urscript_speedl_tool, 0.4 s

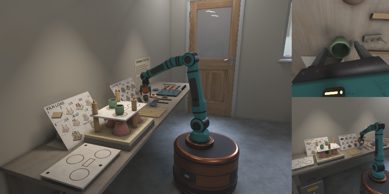R -19 601 2142, 0 100 -1, 99 0 -14, 84. Base. Camera 648, -1 27 96, 100 3 0

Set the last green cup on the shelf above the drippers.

speedl(in_tool([0.000, 0.002, 0.008, 0.01, 0.01, 0.00]), a=5)
rq_move(59)
set_base([0.000, 0.000, 0.000])
